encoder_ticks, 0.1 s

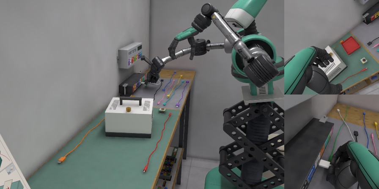R joints 93 19 -98 72 -134 97 -24, 660 -155 27, 46 -1 -89, -1 -100 0, 0, tips 17 37 105, 19 56 107, 7 43 74, -10 40 66, -21 39 60. L joints -30 84 85 131 94 -96 36, 372 331 308, 0 0 -100, -100 0 0, 61, tips 15 -9 125, 21 -85 126, 4 -85 125, -12 -86 122, -27 -87 110. Torso joints 192. Base. Camera 218 1621 538, 24 -92 -30, -97 -26 1
3109,2267,934,2867,518,3152,1770,0,17,37,105,19,56,107,7,43,74,-10,40,66,-21,39,60,1703,3008,3020,3543,3117,954,2458,61,15,-9,125,21,-85,126,4,-85,125,-12,-86,122,-27,-87,110,192,0,0,2048

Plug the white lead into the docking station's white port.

3107,2238,937,2809,522,3146,1759,0,18,42,103,20,50,105,6,43,71,-10,40,63,-21,39,57,1701,3011,3016,3539,3114,958,2457,61,15,-9,125,21,-84,126,4,-84,125,-12,-86,122,-27,-87,109,192,0,0,2048
